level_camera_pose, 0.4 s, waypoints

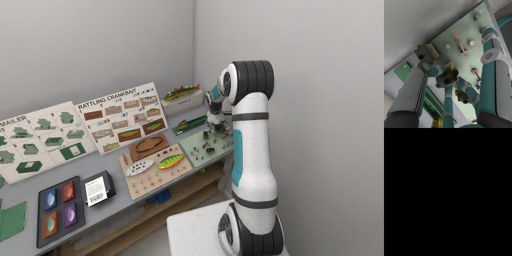R 147 753 657, 15 98 10, -83 18 -52, 29, tips 0 -22 146, 97 -31 141, 13 19 146, -12 19 147, -101 -32 140. Base. Camera 814, 0 76 65, 100 0 0
R537688414515598510417518448029t500500500i500500500m500500500r500500500l500500500 B500500500

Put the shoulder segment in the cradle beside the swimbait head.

R530683417512599510402513484014t500512494i497500502m496490496r505488494l501500501
